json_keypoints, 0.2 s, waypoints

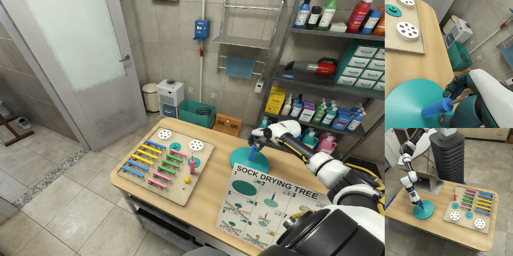R 405 -612 140, -1 0 -100, 100 -7 -1, 27, tips 15 26 125, 24 67 125, 6 68 125, -10 41 61, -22 40 55. Base. Head -30 42. Camera 63 -49 790, 64 -37 -67, -50 -87 0
{"arm": {"points": [405.6, -611.2, 259.9, 381.2, -609.9, 140.1, 428.1, -613.4, 139.7], "thumb": [15.3, 25.5, 124.8], "index": [23.6, 67.5, 125.2], "middle": [5.8, 67.7, 125.1], "ring": [-9.7, 41.1, 60.9], "little": [-21.7, 40.3, 55.2]}, "base": [0.0, 0.0, 0.000], "head": [-0.524, 0.731]}

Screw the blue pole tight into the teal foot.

{"arm": {"points": [405.3, -612.1, 259.9, 381.7, -616.5, 140.0, 427.9, -606.9, 139.8], "thumb": [15.1, 24.9, 124.8], "index": [23.6, 68.3, 125.2], "middle": [6.6, 68.3, 125.1], "ring": [-9.7, 40.1, 65.9], "little": [-20.8, 39.9, 57.7]}, "base": [0.0, 0.0, -0.001]}
